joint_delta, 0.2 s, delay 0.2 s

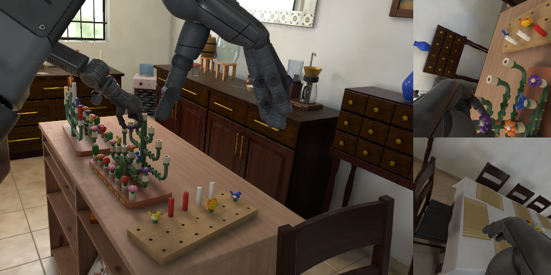R joints 116 54 -62 91 -97 109 -146, 438 -320 534, 0 0 -100, 100 0 0, 96, tips 15 -12 123, 21 106 124, 4 106 125, -13 107 122, -28 104 102. L joints 33 118 -47 126 63 -39 28, 333 514 237, 4 38 -92, -100 9 0, 16, tips 15 -25 125, 15 -67 125, 7 -45 62, -10 -43 56, -22 -42 51. Torso joints 375. Base. Camera 352 -688 637, 19 92 -34, 98 -17 8

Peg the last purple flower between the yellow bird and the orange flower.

L508515363423472633460485t501488498i502512497m500500500r500500500l500500500 B500500500
